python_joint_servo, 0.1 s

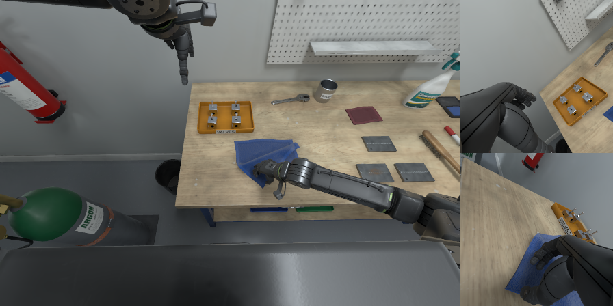R joints 28 53 -71 115 27 -42 28, 392 -130 33, 0 0 -100, 73 68 0, 33, tips 12 16 105, 20 62 105, 6 62 105, -8 34 56, -18 33 50. L joints 134 35 -115 116 86 -69 82, 492 86 432, 0 0 -100, -100 0 0, 81, tips 13 10 103, 18 -89 104, 3 -90 105, -11 -90 102, -24 -88 86. Torso joints 898. Camera 121 -2 673, 51 -1 -86, -2 -100 0
right.servo_j([0.493, 0.923, -1.240, 2.005, 0.471, -0.731, 0.489])
right.gripper.move(0.033)
right.move_thumb(0.012, 0.016, 0.105)
right.move_index(0.020, 0.062, 0.105)
right.move_middle(0.006, 0.062, 0.105)
right.move_ring(-0.008, 0.034, 0.056)
right.move_little(-0.018, 0.033, 0.050)
left.servo_j([2.335, 0.603, -2.005, 2.032, 1.493, -1.200, 1.424])
left.gripper.move(0.081)
left.move_thumb(0.013, 0.010, 0.103)
left.move_index(0.018, -0.089, 0.104)
left.move_middle(0.003, -0.090, 0.105)
left.move_ring(-0.011, -0.090, 0.102)
left.move_little(-0.024, -0.088, 0.086)
torso.move(0.898)

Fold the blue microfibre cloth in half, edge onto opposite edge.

right.servo_j([0.465, 0.897, -1.243, 1.947, 0.440, -0.692, 0.491])
right.move_thumb(0.013, 0.016, 0.105)
right.move_index(0.020, 0.063, 0.105)
